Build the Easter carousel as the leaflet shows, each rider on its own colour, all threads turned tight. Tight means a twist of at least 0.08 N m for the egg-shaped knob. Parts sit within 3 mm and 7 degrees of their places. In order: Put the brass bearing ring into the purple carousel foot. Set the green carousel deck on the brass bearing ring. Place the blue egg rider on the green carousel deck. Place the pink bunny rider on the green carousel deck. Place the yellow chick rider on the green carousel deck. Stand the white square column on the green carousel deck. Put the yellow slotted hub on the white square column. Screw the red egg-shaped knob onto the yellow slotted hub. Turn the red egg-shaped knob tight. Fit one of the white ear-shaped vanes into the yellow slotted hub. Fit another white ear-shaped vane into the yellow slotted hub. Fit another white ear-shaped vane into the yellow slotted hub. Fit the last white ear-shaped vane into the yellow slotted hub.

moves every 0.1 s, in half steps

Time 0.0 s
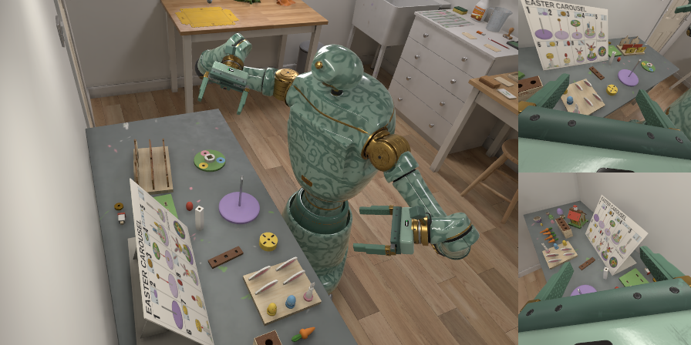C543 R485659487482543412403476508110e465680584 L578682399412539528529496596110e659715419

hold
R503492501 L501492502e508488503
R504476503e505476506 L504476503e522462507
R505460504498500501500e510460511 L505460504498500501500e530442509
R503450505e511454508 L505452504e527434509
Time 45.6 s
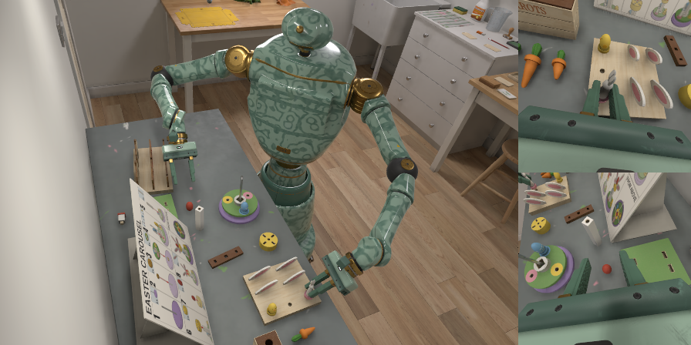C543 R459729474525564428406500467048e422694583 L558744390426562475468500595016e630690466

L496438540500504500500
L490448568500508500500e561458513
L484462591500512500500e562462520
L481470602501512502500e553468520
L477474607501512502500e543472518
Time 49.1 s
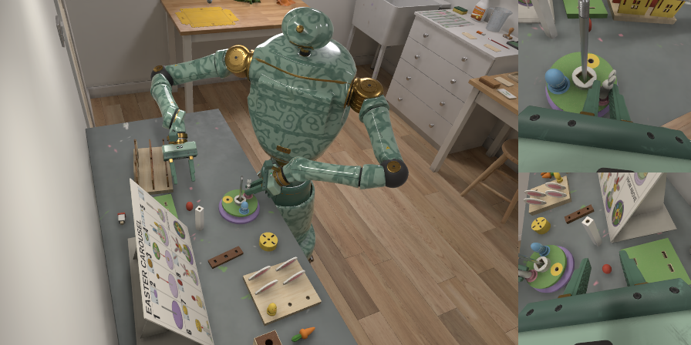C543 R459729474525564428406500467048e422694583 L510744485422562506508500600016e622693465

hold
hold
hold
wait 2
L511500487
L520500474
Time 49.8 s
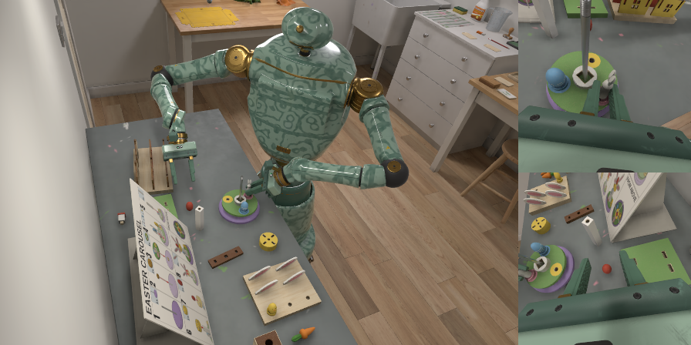C543 R458729474525564428406500467048e422694583 L511744484422562506507499600016e623692465

L520500465e518470495
L514500461
L506500459500500500500
L496500457
L485500458
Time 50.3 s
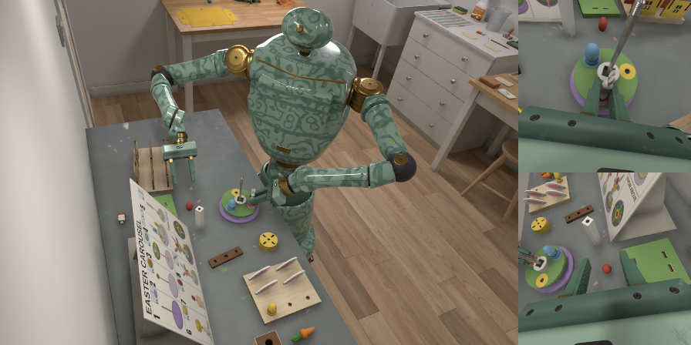C543 R459729474525564428406500467048e422694583 L514744473422562507508499600015e624684464

L476500463
L469498471e459474490
L466498477e455478492
L468498485e464490496
L474498493e472496499
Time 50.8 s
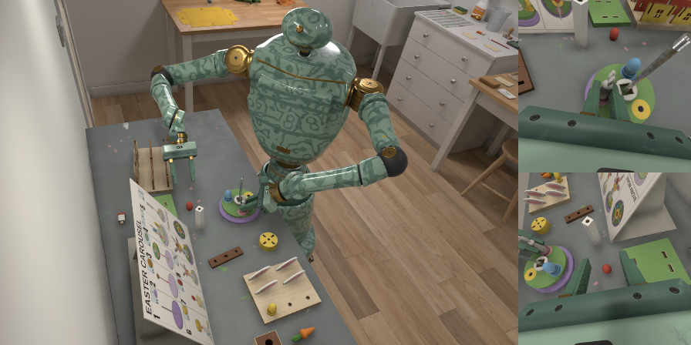C543 R458729474525564428406500467048e422694583 L506744466422562507508499600015e614678461

L486500498e484500499
Le496502500
hold
hold
L500500500500500500512
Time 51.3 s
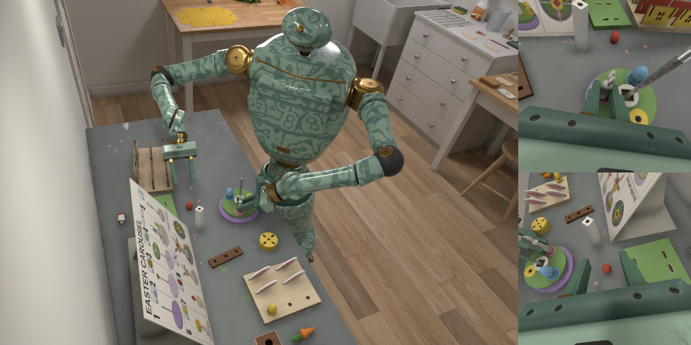C543 R459729474525564428406500467048e422694583 L504744465422562507508499600015e612678461

hold
hold
L501498502
L509490500
L524478499
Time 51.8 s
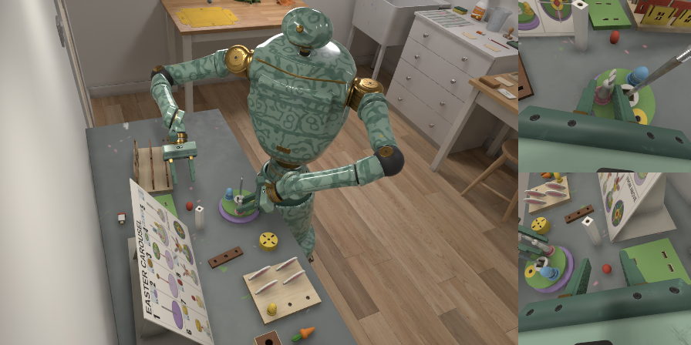C543 R458729474525564428406500467048e422694583 L505743465422562507508499600027e613677461

L536468486500496500500
L542462467500488500500
L539470441500480500500e543482505
L532484414500472500500e534496505
L528492398498466501500e528512506
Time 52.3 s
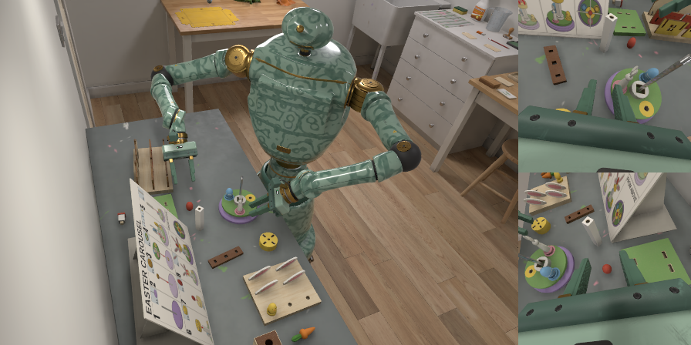C543 R459729474525564428406500467048e422694583 L515735452422562495493499600027e624673462

L528494393498462501500e523518506
L529492390500462500518
L530492392500462500500
L530492392498460501500
L531492391498460501500
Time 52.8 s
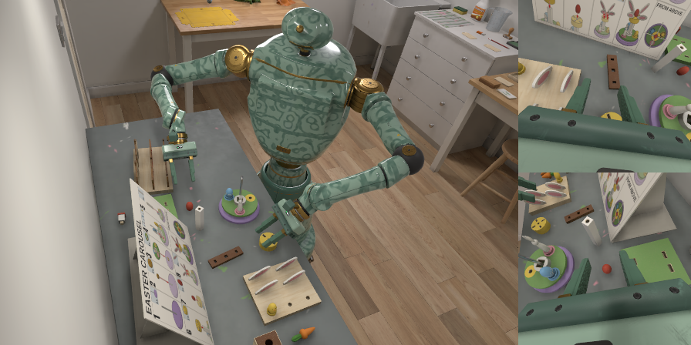C543 R459729474525564428406500467048e422694583 L523733422428561467458499591045e627677463

L531494391498462501500e485508497
L530494392498462501500
L530492392497462499500
L531492396499462498500
L528498407498466501500
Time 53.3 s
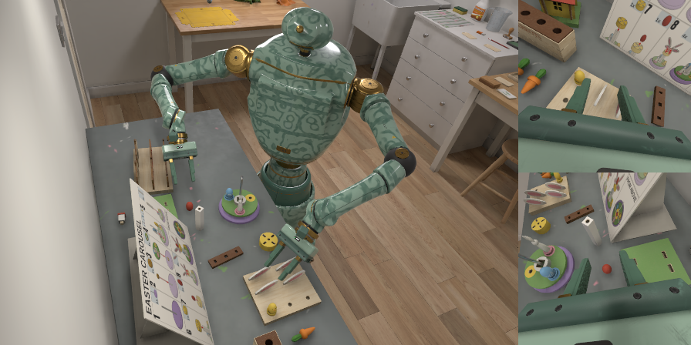C543 R459729474525564428406500467048e422694583 L532732392444561444429500570045e621679462

L519508425498474501500
L510518450499484498500
L500526473499492498500
L496522488498496501500
hold
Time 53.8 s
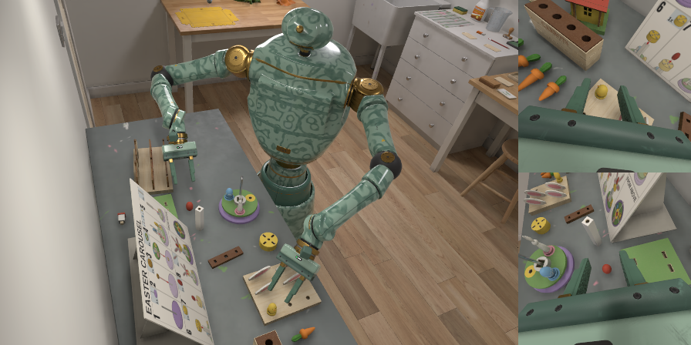C543 R458729474525564428406500467048e422694583 L535737380453560436419500559045e612684462

hold
L499498503
hold
hold
L495516496
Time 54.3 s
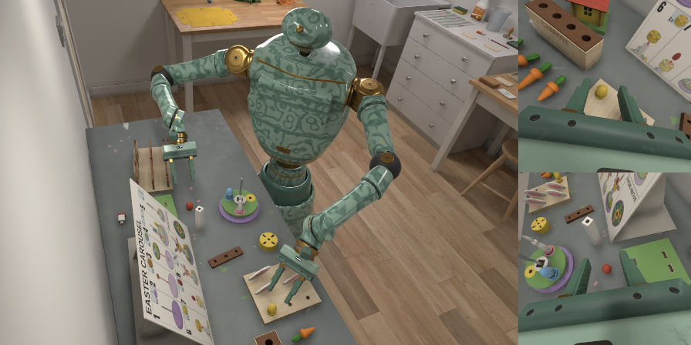C543 R459729474525564428406500467048e422694583 L534737380453560436419500559045e612684462

L491534491498500501500
L487542489
L489540488498500501500e459522508
L493534490e463516508
L494522492
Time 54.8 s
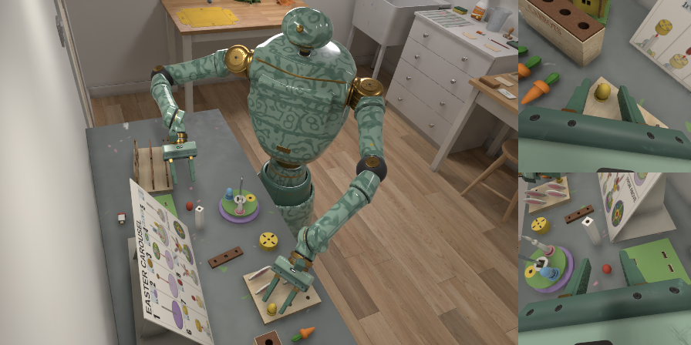C543 R458729474525564428406500467048e422694583 L532747377452559435420500559045e603690464

hold
L500502500
hold
L502498499500500500467
L500498500
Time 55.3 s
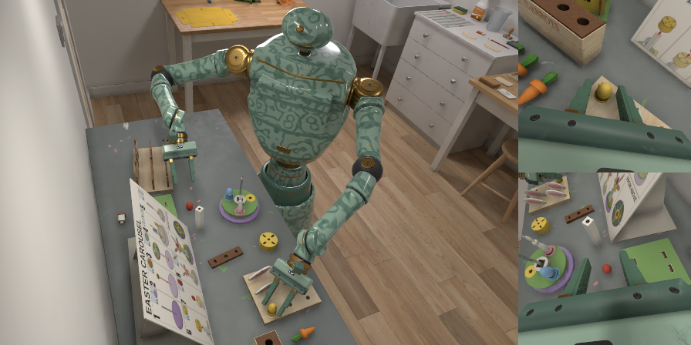C543 R459729474525564428406500467048e422694583 L531749376452559435420500559025e601691464

hold
hold
hold
hold
L500478500
L499458503
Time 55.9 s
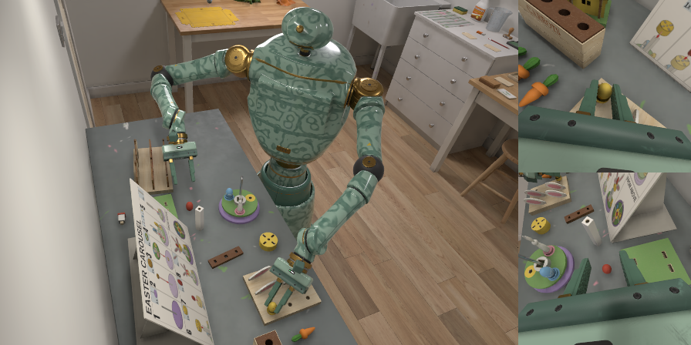C543 R459729474525564428406500467048e422694583 L531745376452559435419500559022e601690464

L499444519500506500500
L494440537500512500500
L489448565500518500500
L485462589500524500500
L481470602500530500500
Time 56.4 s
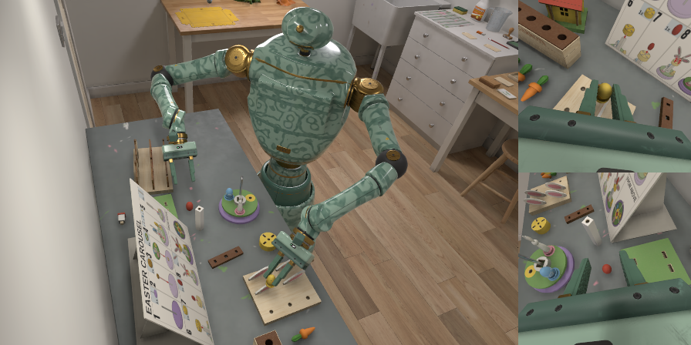C543 R459729474525564428406500467048e422694583 L528733392443559443429501571022e616681462

L479474608503532501500e551474503
L480480609503532501500e542476503
L481488611502532499500e537486506
L481494611502532499500e530492505
L480500614502532499500e522496504
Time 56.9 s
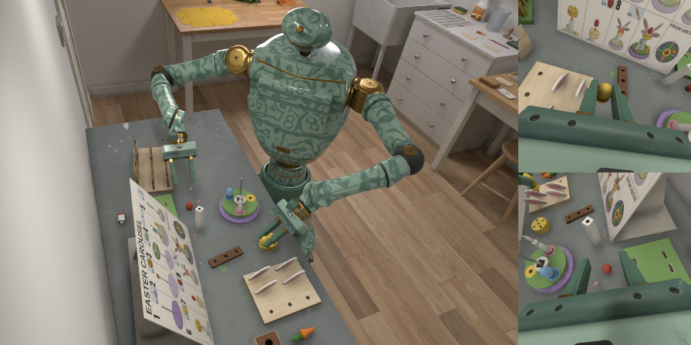C543 R459729474525564428406500467048e422694583 L523729422429560462453500588022e628677463

L480506614500532500500e518498504
L482506613501530502500e511500503
L483506615503530501500
L483508615502532499500
L482508613500532500500
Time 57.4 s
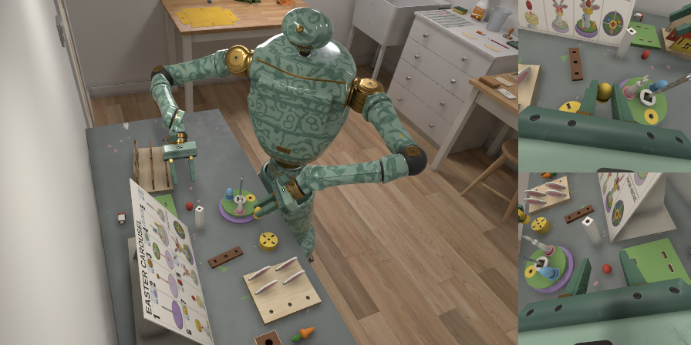C543 R459729474525564428406500467048e422694583 L518731452422560484480500598022e630678464

L482508613500530500500e487504498
L483506610502530499500
L486506602502528499500
L490512584500524500500
L492516563500518500500
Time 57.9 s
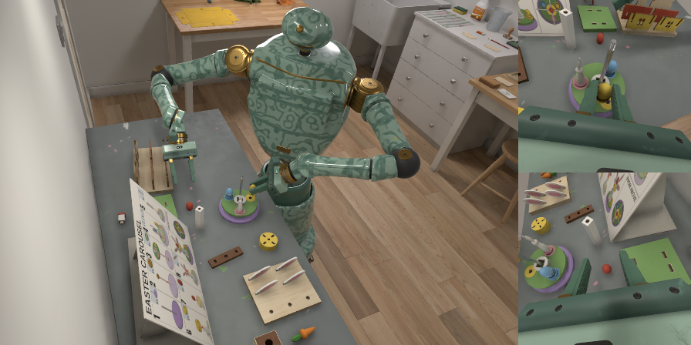C543 R459729474525564428406500467048e422694583 L513734479420560503505500600022e626680463

L497522538502510499500
L499526516
L500518504
L500504500
hold
hold
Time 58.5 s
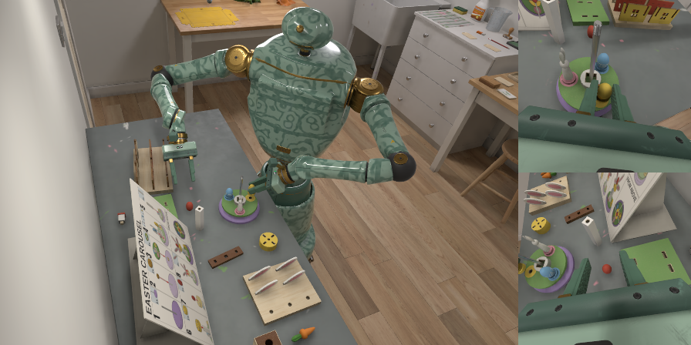C543 R459729474525564428406500467048e422694583 L513738482421561506507500600022e624684464

L500508500499500503500
L500516500498500505500
L501516502498500505500e504516503
L501512502e501508502
L500510500
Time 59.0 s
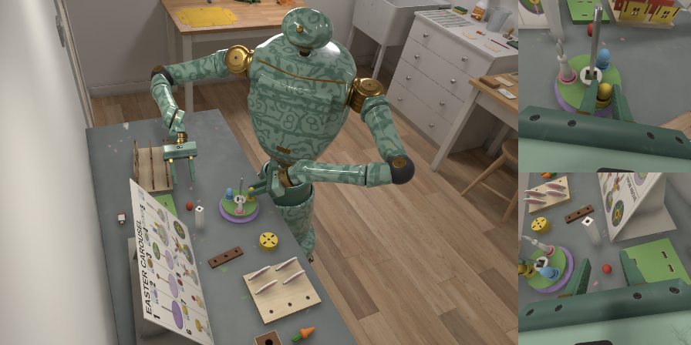C543 R458729474525564428406500467048e422694583 L513742482419558506508501600022e625688465

L500510500
L501512502
L501512502
L500508500
hold
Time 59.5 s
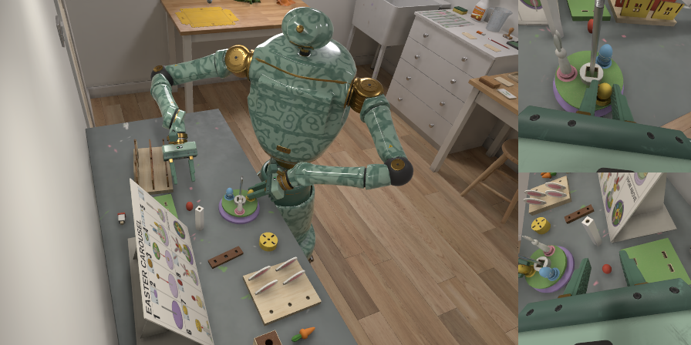C543 R459729474525564428406500467048e422694583 L513744482419558506508501600022e625690465

hold
L507498487
L511498474
L508498469
L504500473
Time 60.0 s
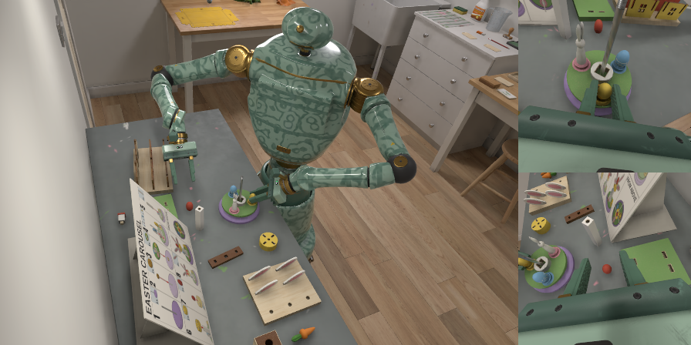C543 R459729474525564428406500467048e422694583 L514744477419558506508501600022e626687465

L502498486
hold
hold
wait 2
L501500502500500500514
hold
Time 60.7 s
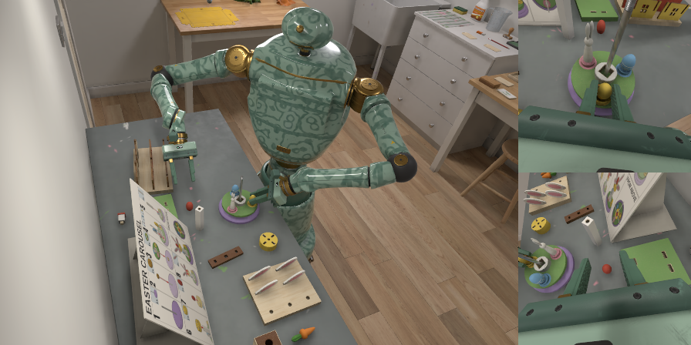C543 R459729474525564428406500467048e422694583 L514744476419558506508501600034e626685464

hold
hold
L502496499
L512486498
L526474498
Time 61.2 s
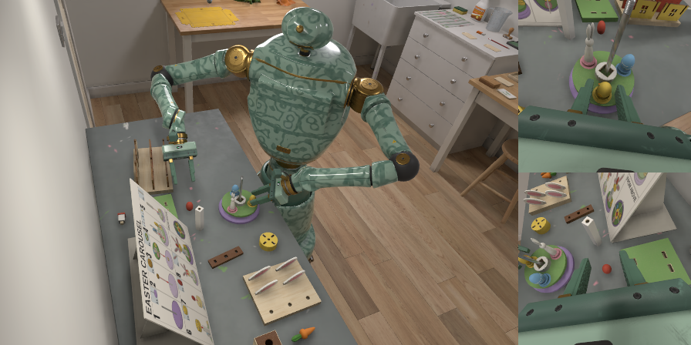C543 R458729474525564428406500467048e422694583 L516742475419558506508501600036e627684464

L536464488499496498500
L543458473501492497500
L542460451502484495500e537444506
L537464433501478493500
L531472434501478493500
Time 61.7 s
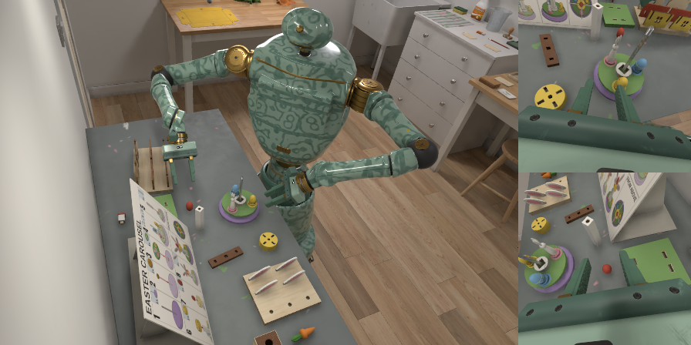C543 R459729474525564428406500467048e422694583 L527732463421561495494500600036e637672466

L526478446501482493500
L518484461502486495500
L511488474500490496500
L505494488
hold
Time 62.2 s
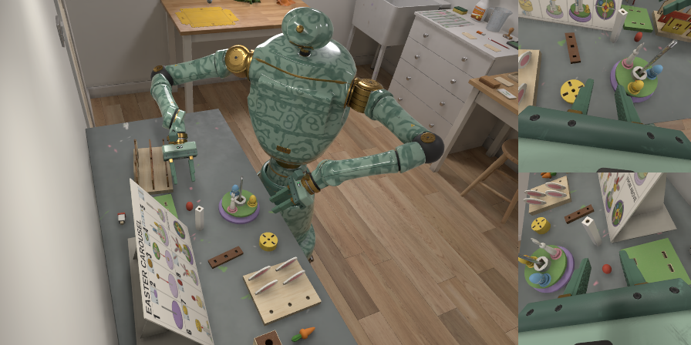C543 R459729474525564428406500467048e422694583 L531729455425565488484500599036e640667467

hold
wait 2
B501502496
B506508486
L502500499 B512515473
R501500497 B517522461
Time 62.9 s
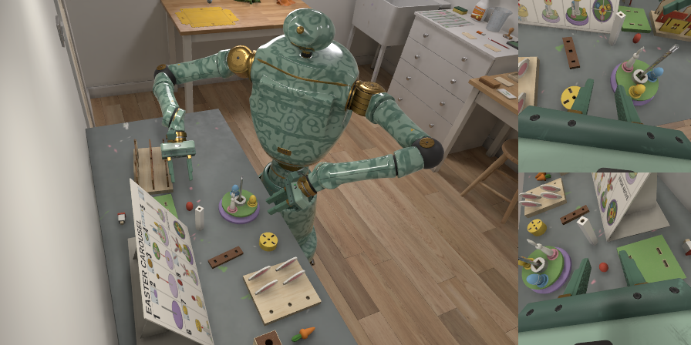C543 R455729476521564426404500473048e424694585 L527729452424565492490500600036e637667460

B521526453
B523528449
B521526451
B518523458
B514517469
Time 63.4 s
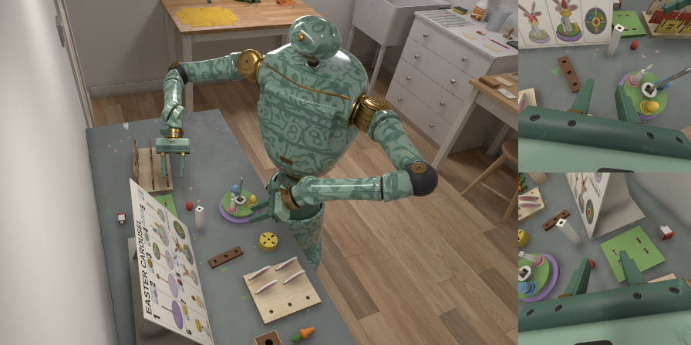C543 R447729479507564424400500490048e436694594 L513729444424565506508500600036e623667432

B508510482
hold
hold
hold
hold
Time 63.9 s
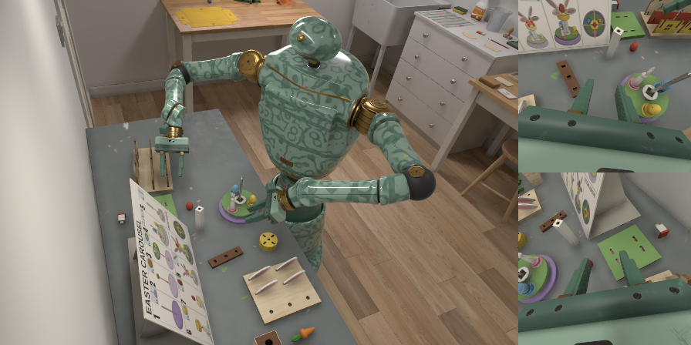C543 R446729480506564424400500492048e438694595 L512729443424565508510500600036e619667427

hold
hold
hold
L485496501500506500500
L467492501500514500500
L451488501500520500500e436464499
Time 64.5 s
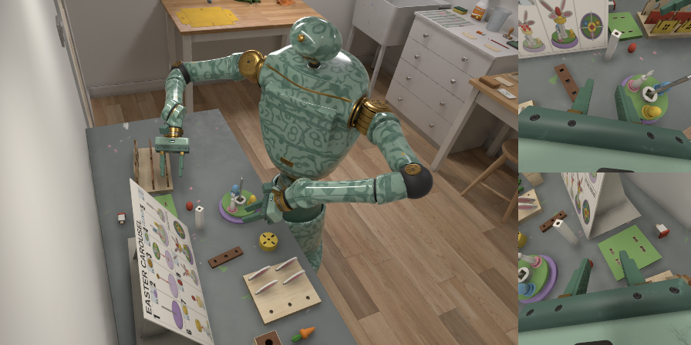C543 R446729480506564424400500492048e438694595 L508728444425565512515500599036e615663427

L442486501500524500514e441488499
L434484503500526500500
L428480504500532500500
L429486507501532502500
L436500511501524502500
